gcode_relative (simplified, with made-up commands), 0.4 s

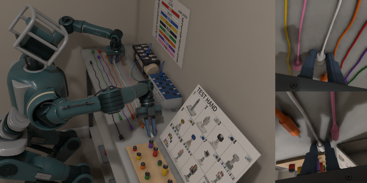R 462 -360 16, -6 -60 -79, 99 -10 0, 15. L 514 329 15, 3 30 -95, -100 7 -1, 22. Base. Camera -38 -1301 951, 34 76 -56, 93 -38 5

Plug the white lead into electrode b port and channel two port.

T1 G91 G1 X0.5 Y1.9 Z5.9 A0.5 B-0.4 C-0.5 S0.3
T2 G91 G1 X0.7 Y-2.0 Z8.0 A0.0 B0.0 C0.0 S0.4
